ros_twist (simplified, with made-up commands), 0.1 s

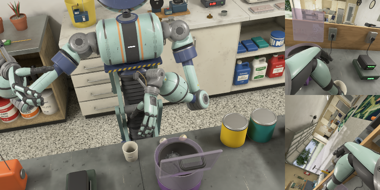R 536 -297 1442, 25 97 -3, 96 -25 -15, 96, tips 15 -12 123, 21 106 124, 4 106 125, -13 107 122. L 432 -38 1094, 13 -62 -77, -98 -20 0, 93, tips 15 7 124, 21 -101 125, 4 -101 126, -13 -101 122. Camera 1256 -70 1925, -77 7 -64, 15 98 -8

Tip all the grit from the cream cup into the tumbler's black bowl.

finished: true
